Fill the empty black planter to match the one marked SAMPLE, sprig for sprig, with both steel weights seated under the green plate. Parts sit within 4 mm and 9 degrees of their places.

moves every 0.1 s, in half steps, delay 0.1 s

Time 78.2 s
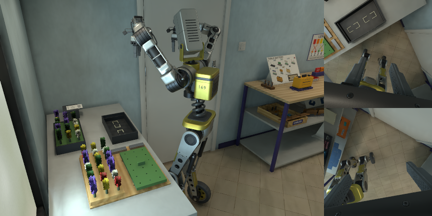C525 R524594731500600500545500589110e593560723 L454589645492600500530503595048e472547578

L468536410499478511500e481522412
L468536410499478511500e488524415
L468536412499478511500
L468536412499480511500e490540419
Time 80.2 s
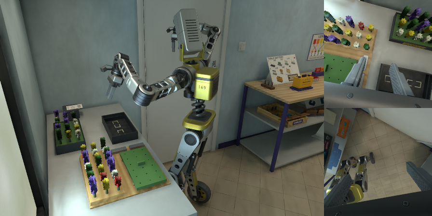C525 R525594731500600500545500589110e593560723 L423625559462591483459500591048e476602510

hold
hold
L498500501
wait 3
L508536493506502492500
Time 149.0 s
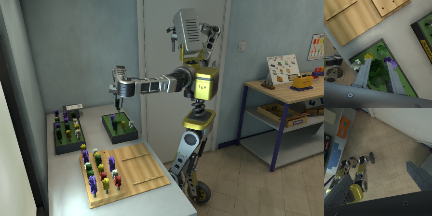C525 R525594731500600500545500589110e593560722 L429653592491596475407500536028e453602533

L501566542
L499580517
L499582504e496528506
L500572500e497520505
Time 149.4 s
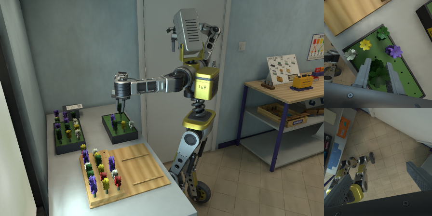C525 R524594731500600500545500589110e593560722 L429668600491596475407500536028e447606543

L500556500
L500532500
hold
hold
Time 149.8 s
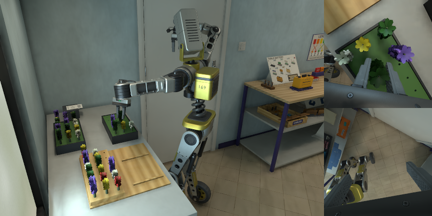C525 R524594731500600500545500589110e593560722 L429678600491597476407500536028e446610544

hold
L500502500
L499506498
L499510498
L502512499
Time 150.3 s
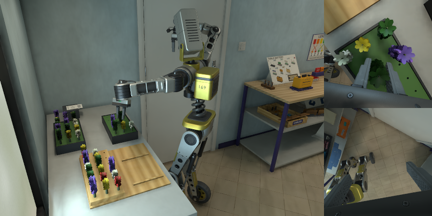C525 R525594731500600500545500589110e593560722 L429679600490597476407500536028e446610544

L502512499
L500512500
L500512500
L500510500
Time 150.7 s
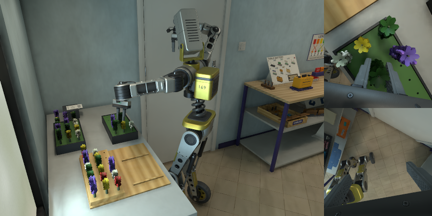C525 R525594731500600500545500589110e593560722 L429681600491597476407500536028e446611544

L500510500
L500512500
L500512500
L500512500
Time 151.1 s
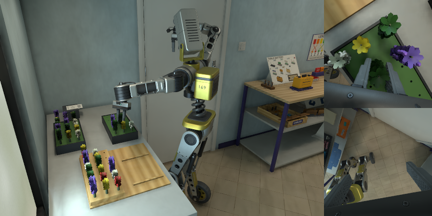C525 R525594731500600500545500589110e593560722 L429684600490597476407500536028e446612544

L500508500
hold
hold
L500500500500500500516
hold
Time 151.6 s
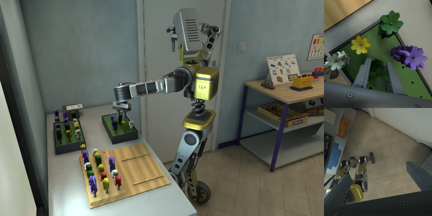C525 R525594731500600500545500589110e593560722 L429685600491597476407500536028e446613545

hold
hold
L500494500
L500468500
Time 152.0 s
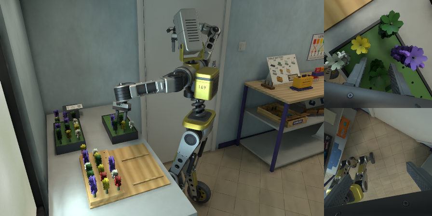C525 R524594731500600500545500589110e593560722 L430685600491597476407500536044e446613545

L500436500
L499412498
L499404492500500500504e508460485
L498410469e517462469
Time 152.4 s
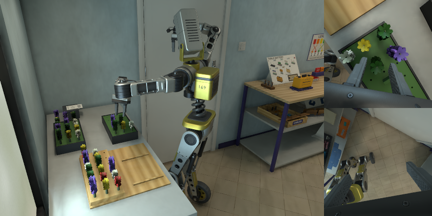C525 R525594731500600500545500589110e593560722 L429670600490597476407500536046e447609543

L494428443e528474452
L492460420e542492431
L491488404
L491504398
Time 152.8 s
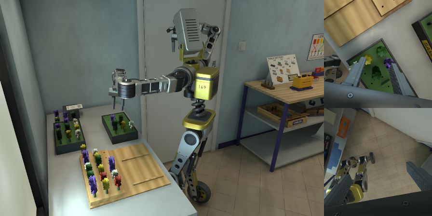C525 R524594731500600500545500589110e593560723 L428657586490597476407499536048e453603532

L489510398
L489510398
L489510398
L491510398
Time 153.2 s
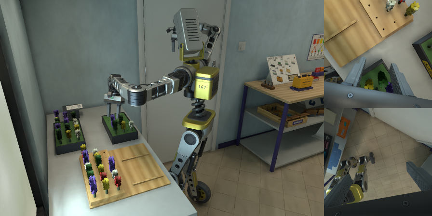C525 R524594731500600500545500589110e593560723 L425659563491597476407500536048e467606516

L491510398
L489510398
L489510398e555512475
L489510398e551512481
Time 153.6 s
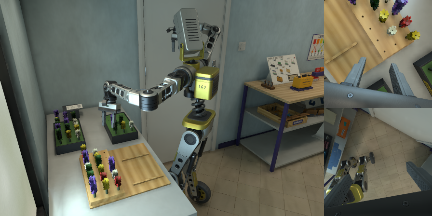C525 R525594731500600500545500589110e593560723 L423661540491597476407500536048e481608507

L489510398e545514485
L491510398
L492514399
L492524406
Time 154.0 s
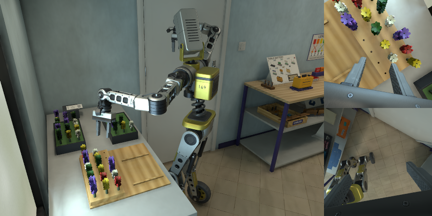C525 R525594731500600500545500589110e593560723 L421664517491597476407500536048e491610503

L492536418
L493542448
L496540476
L500526494
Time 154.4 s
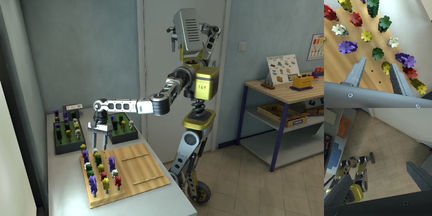C525 R525594731500600500545500589110e593560723 L419672502491597476407500536048e494610502

hold
hold
hold
L496524495
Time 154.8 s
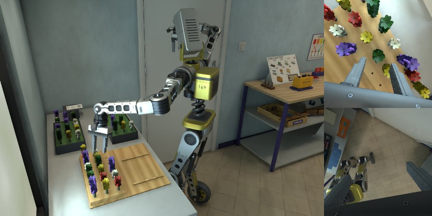C525 R525594731500600500545500589110e593560723 L419674502490597476407500536048e494610502

L494548489
L493558485
L495558485
L496550489
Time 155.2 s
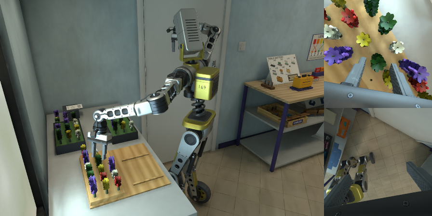C525 R524594731500600500545500589110e593560723 L418684500491597476407500536048e492610503

L497540491
L498522494
hold
hold
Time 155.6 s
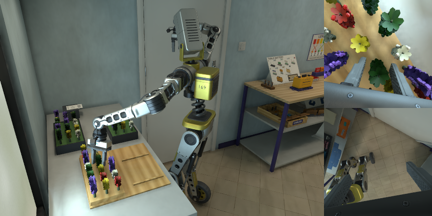C525 R524594731500600500545500589110e593560723 L417691498491597476407500536048e488610504

L500500500500500500460
L500500500500500500460
L500500500500500500465
hold
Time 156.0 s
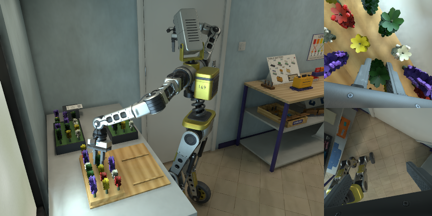C525 R524594731500600500545500589110e593560723 L417691498490597476407500536028e488610504

L500494500
L500466500
L498434501e525506494
L500412500
L499404504
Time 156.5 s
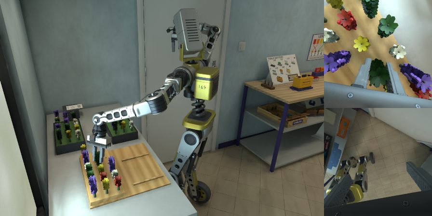C525 R524594731500600500545500589110e593560723 L417684498490597476407499536028e491610503

L500404519
L498410537
L496432565
L496458588
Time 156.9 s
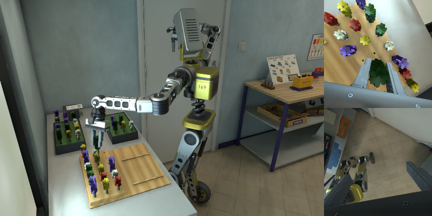C525 R525594731500600500545500589110e593560723 L417663502490597476407499536028e493610502

L493478599
L494488601
L495492603
L495492603
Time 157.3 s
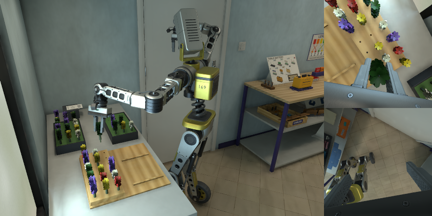C525 R524594731500600500545500589110e593560723 L416656523490596475407500536028e486609505

L493490604
L495490603
L495492603
Re498500501 L495492603e439484546
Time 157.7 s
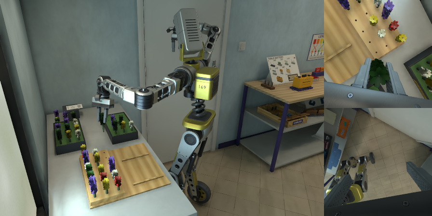C525 R524594731500600500545500589110e593560723 L415654546490596475407500536028e474607511

L495492603
L494490601
L494492601
L495492603
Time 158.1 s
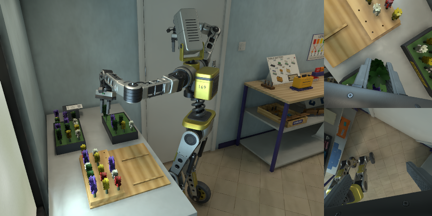C525 R525594731500600500545500589110e593560723 L414652569491596475407500536028e460604523

L495492603
L494494601e454488577
L493508599e461488579
L495526590
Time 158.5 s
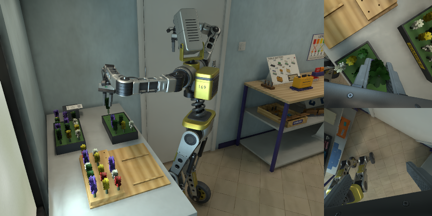C525 R524594731500600500545500589110e593560723 L413651591491596475407500536028e449601540

L496550565
L498570537
L499582515
L499582504
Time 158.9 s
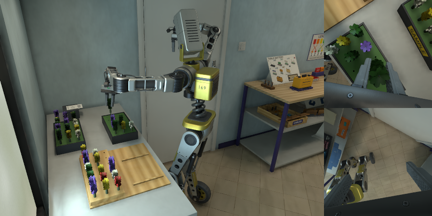C525 R524594731500600500545500589110e593560722 L412661606491596475407500536028e443604552

L500572500
L500556500
L500530500
hold
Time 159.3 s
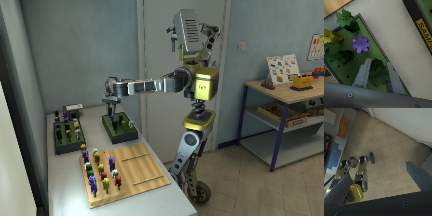C525 R524594731500600500545500589110e593560722 L412677607491597476407500536028e443611554

hold
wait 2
L499502498
L499508498
L499512498
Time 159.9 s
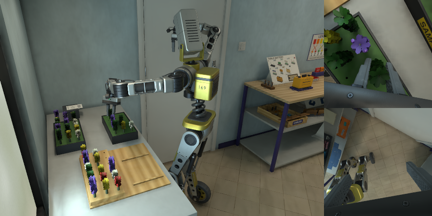C525 R525594731500600500545500589110e593560722 L412678607490597476407500536028e443612554

L500512500
L502512499
L502510499e500498500
L500510500e500496500
